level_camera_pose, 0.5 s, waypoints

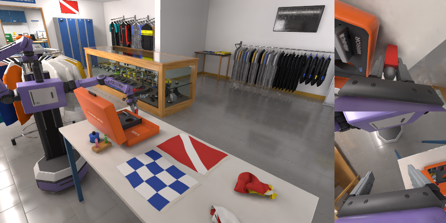R -994 335 1405, 0 100 0, 79 0 61, 94. L -284 725 1608, 30 93 -22, 58 0 81, 34. Base. Camera 776, 1 41 91, 100 -2 0
R252584601500600500579500561094 L429681652530593478558500581034 B500500500

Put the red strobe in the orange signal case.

L429675652530593478559500581024
